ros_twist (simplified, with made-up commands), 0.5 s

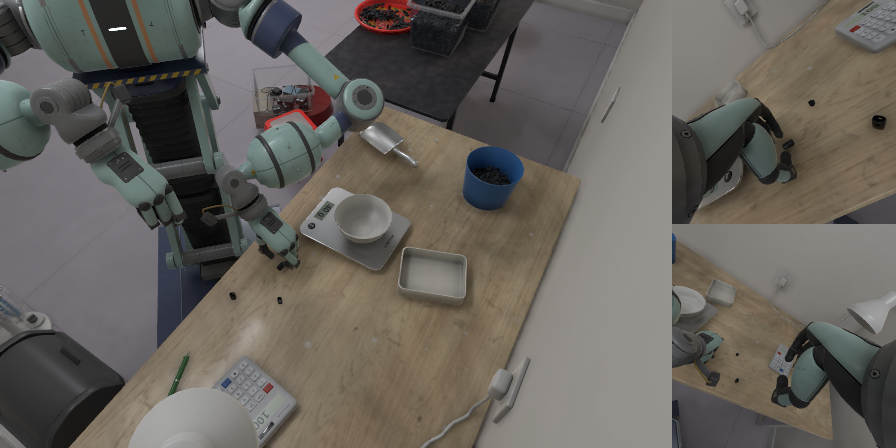R 518 54 284, 0 0 -100, 76 65 0, 14, tips 17 26 106, 17 68 108, 6 43 74, -10 40 66. L 467 223 13, -1 0 -100, -70 -71 1, 14, tips 17 -26 107, 17 -67 108, 6 -43 74, -10 -40 66. Camera 1041 231 866, -60 13 -79, 22 97 -1

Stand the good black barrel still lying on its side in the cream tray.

right_twist: {linear: {x: 0.000, y: 0.000, z: 0.000}, angular: {x: 0.00, y: 0.00, z: 0.00}}
right_gripper: {position: 0.014}
right_thumb: {thumb_x: 0.000, thumb_y: 0.000, thumb_z: 0.000}
right_index: {index_x: 0.000, index_y: 0.000, index_z: 0.000}
right_middle: {middle_x: 0.000, middle_y: 0.000, middle_z: 0.000}
right_ring: {ring_x: 0.000, ring_y: 0.000, ring_z: 0.000}
left_twist: {linear: {x: 0.003, y: 0.003, z: -0.001}, angular: {x: 0.01, y: 0.00, z: 0.02}}
left_gripper: {position: 0.014}
left_thumb: {thumb_x: 0.000, thumb_y: 0.000, thumb_z: 0.000}
left_index: {index_x: 0.000, index_y: 0.000, index_z: 0.000}
left_middle: {middle_x: 0.000, middle_y: 0.000, middle_z: 0.000}
left_ring: {ring_x: 0.000, ring_y: 0.000, ring_z: 0.000}
